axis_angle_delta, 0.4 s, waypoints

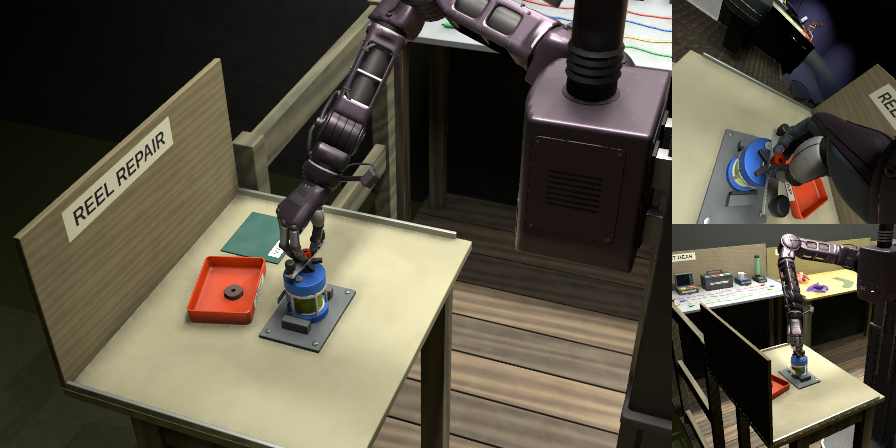R 473 -10 132, 0 0 -100, 47 88 0, 13, tips 13 26 105, 20 51 105, 5 52 105, -8 33 55, -18 33 50. Base. Camera -99 1067 1075, 35 -73 -59, -92 -39 -6

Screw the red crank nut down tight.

position: 0.0 0.0 -0.1; rotation: 0.00 0.02 -1.00 20.0; gripper: 0.0; thumb: 0.1 1.5 -0.5; index: -0.1 -0.5 -0.2; middle: 0.0 -0.6 -0.3; ring: 0.0 0.1 -0.2; little: 0.0 0.0 -0.1
base: 0.0 0.0 0.0
